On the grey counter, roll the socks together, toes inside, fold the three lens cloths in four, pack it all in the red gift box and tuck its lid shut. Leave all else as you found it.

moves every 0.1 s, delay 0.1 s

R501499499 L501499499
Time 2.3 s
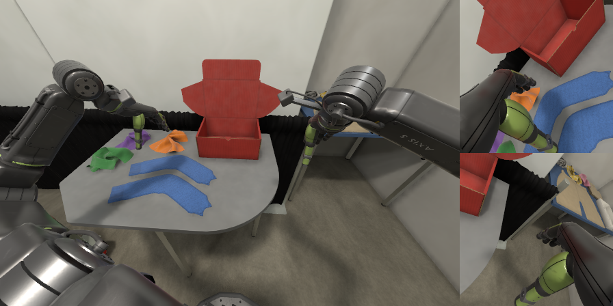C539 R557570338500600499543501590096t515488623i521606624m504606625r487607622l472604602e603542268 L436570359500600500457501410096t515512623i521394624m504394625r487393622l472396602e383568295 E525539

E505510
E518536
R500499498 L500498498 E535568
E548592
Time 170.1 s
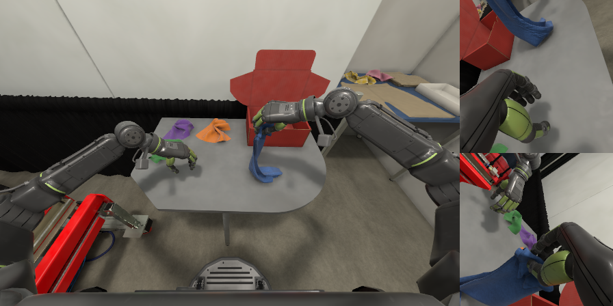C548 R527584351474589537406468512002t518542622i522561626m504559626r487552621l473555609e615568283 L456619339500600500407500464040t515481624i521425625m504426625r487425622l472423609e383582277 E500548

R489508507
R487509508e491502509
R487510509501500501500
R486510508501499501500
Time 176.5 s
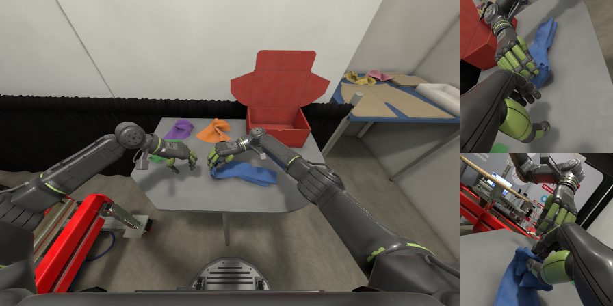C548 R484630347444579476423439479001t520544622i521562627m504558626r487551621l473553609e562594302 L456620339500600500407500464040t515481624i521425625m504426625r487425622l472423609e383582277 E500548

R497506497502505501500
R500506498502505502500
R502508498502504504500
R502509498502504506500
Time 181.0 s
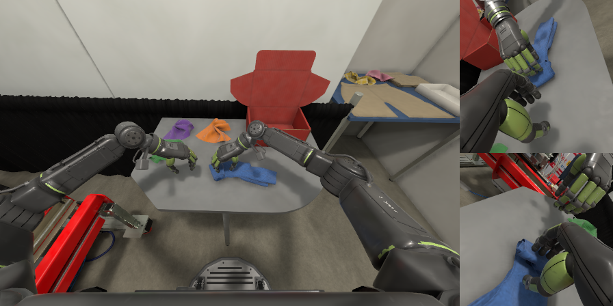C548 R495635349486599497403486480043t514518624i521576625m504577625r488576621l472578609e575585304 L456620339500600500407500464040t515481624i521425625m504426625r487425622l472423609e383582277 E500548

hold
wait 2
R502500499
R504500500
R506500500500501500500
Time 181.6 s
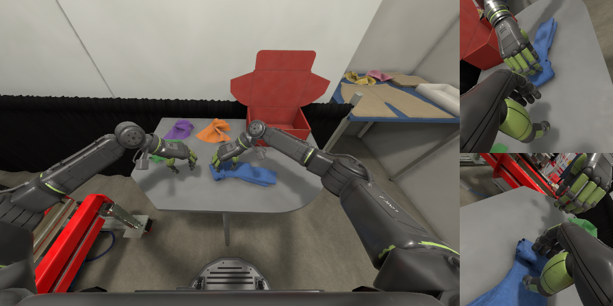C548 R495635349486599497403486480044t514518624i521576625m504577625r487577621l472578609e575585304 L456620339500600500407500464040t515481624i521425625m504426625r487425622l472423609e383582277 E500548

R507500499500502500500
R507500499500502500500
R506499499501502500500
R506499500501502500500e506497499
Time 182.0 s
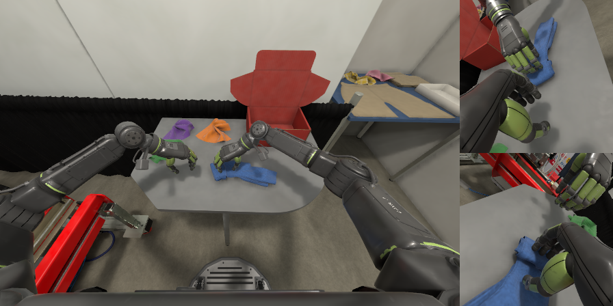C548 R498635349487599497403486482044t514518624i521576625m504577625r487577621l472578609e577586303 L456620339500600500407500464040t515481624i521425625m504426625r487425622l472423609e383582277 E500548

R507499500500502500500
R507499500500502500500
R506500499500502500500
R507500499500503500500
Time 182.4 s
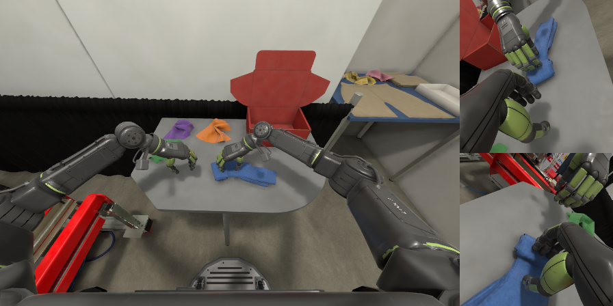C548 R500635349487599498402487485044t514518624i521576625m504577625r487577621l472578609e580585303 L456620339500600500407500464040t515481624i521425625m504426625r487425622l472423609e383582277 E500548

R507499499500503500500
R507499499500503500500
R506499499500503500500
R505499499
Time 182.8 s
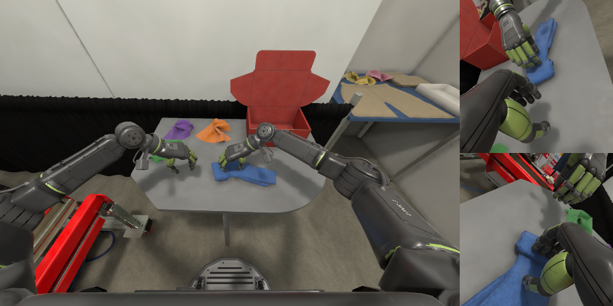C548 R503636349487599499401487489044t514518624i521576625m504577625r487577621l472578609e583585301 L456620339500600500407500464040t515481624i521425625m504426625r487425622l472423609e383582277 E500548

R503499499500501501500
R502499499
hold
hold
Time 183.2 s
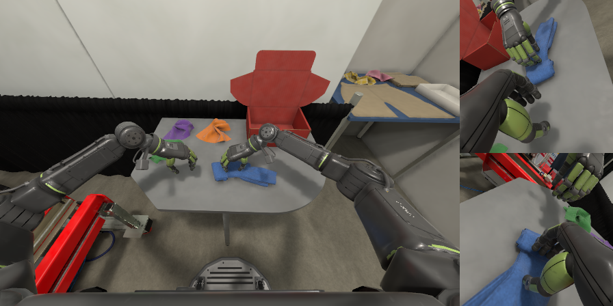C548 R504636349486599499401486492044t514518624i521576625m504577625r487577621l472578609e584586300 L456620339500600500407500464040t515481624i521425625m504426625r487425622l472423609e383582277 E500548

hold
R500493498501500497500i500499500m500499500r500499500
R499486496501500495500t501501500m501500500r500496500l500497500
R497481495501500492500t501508499i500496499m500498499r500494500l500495500
R495482495501499490500t500504500i500496500m500496500r500497500l500497500
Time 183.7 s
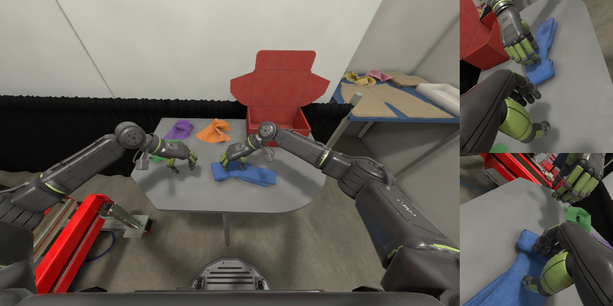C548 R504633349490599499401490491043t515518624i521576625m504576625r488576621l472578609e584584301 L456620339500600500407500464040t515481624i521425625m504426625r487425622l472423609e383582277 E500548

R491486496502498488500t500507499i500496500m500498500r500497500l500496500
R487493498502498486500t500501501m500497501r500499500l500499500
R482496499502498484500t500504500i500498500m500499500
R478497499502498484500t501512498i500494499m500497499r500498500l500498500e462481516
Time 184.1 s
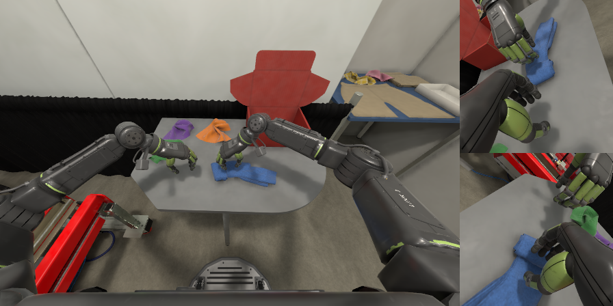C548 R500628348510599502401511489033t515524624i521571625m504573625r488571621l472573609e575575308 L456620339500600500407500464040t515481624i521425625m504426625r487425622l472423609e383582277 E500548

R475498498502498484500t500503500i500498500m500499500e457481514
R475499498503498484500t501509498i500494499m500496500r500498500l500497500
R476501498503498484500t500498500i500501500m500500501
R478504499503498485500t500507498i500496499m500498499r500498500l500498500
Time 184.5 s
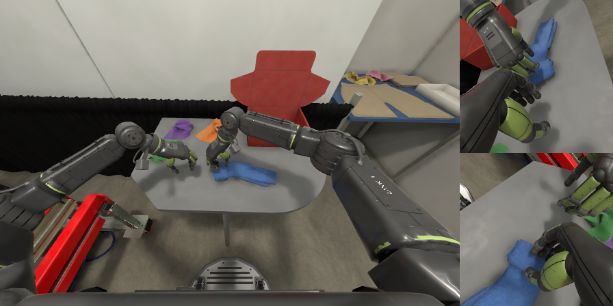C548 R490628348534594505407535487021t516532623i521566625m504570625r488569621l472571609e556568313 L456620339500600500407500464040t515481624i521425625m504426625r487425622l472423609e383582277 E500548

R480509499503498486500t499497501i500501501m500499500
R483514499503498487500t500504500i500497500m500497500
R487517497502499492500t500496501i500501500m500500501
R493516496501499496500t501506498i500496499m500498499 Lm500495500
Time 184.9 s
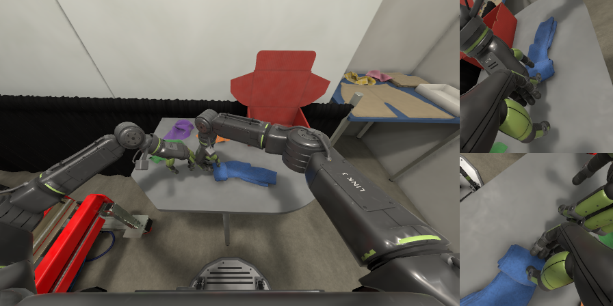C548 R484632349551586508416552487020t515533623i521566625m504569625r488567621l472569609e542567312 L456620339500600500407500464038t515481624i521425625m504430625r487425622l472423609e383582276 E500548

R499513497t500494501i500502500m500498500 L504499500500500500500m500493501
R503510498i500501501m500498500 Lm500493501
Lm499493501
R502501498
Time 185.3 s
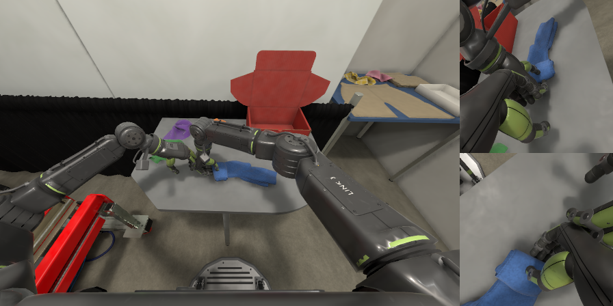C548 R483638348554584509418555486022t515530624i521566625m504566625r488567621l472569609e538570311 L456620339501600501407501464040t515481624i521425625m504425625r487425622l472423609e383582277 E500548

hold
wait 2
R501499499 Lm500498500
R501500499 Lm500499500
R501501499
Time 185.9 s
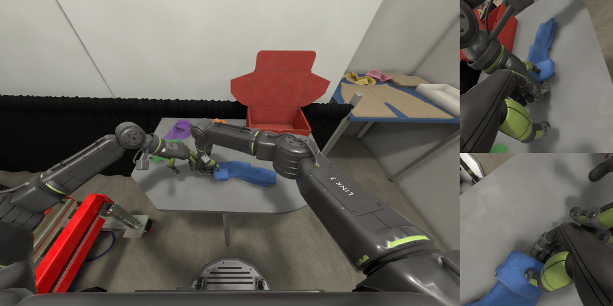C548 R484638348554584509418555486023t515528624i521566625m504566625r488567621l472569609e539571311 L456620339501600501407501464041t515481624i521425625m504424625r487425622l472423609e383582277 E500548

R502501499
Lm500500501
R502500499 Lm500501500
Lm500502500
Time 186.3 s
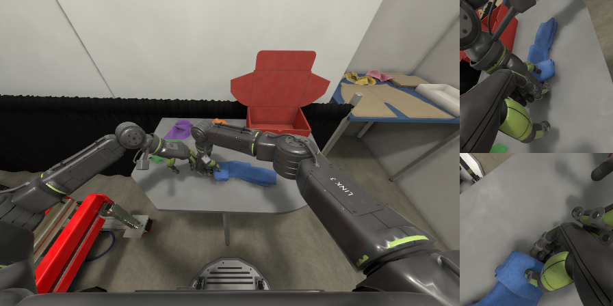C548 R484639348554584509418555486023t515528624i521566625m504566625r488567621l472569609e539571311 L456620339501600501407501464041t515481624i521425625m504423626r487425622l472423609e383582277 E500548

R502499499
hold
hold
hold
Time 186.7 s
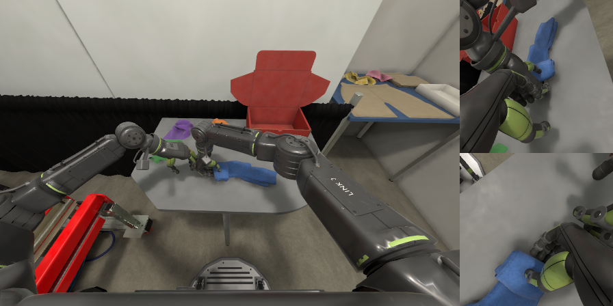C548 R484639348554584510418555486023t515528624i521566625m504566625r488567621l472569609e539571311 L456620339500600501407501464040t515481624i521425625m504425625r487425622l472423609e383582277 E500548

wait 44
R501500499
hold
R502500499
hold
R502500499
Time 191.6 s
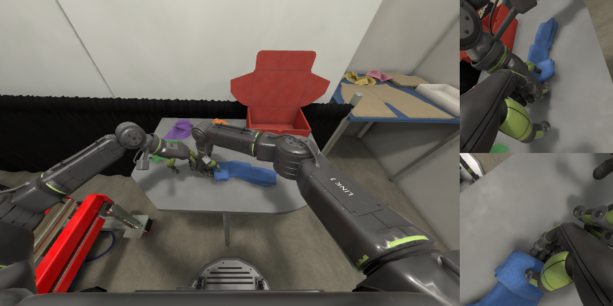C548 R484640348554584510418555486023t515528624i521566625m504566625r488567621l472569609e539571311 L456620339500600501407501464040t515481624i521425625m504425625r487425622l472423609e383582277 E500548

hold
hold
Rr500496500l500496500
R502500499t500506499i500496499m500498500r500493500l500493500
R503501500t501514497i500492498m500496499
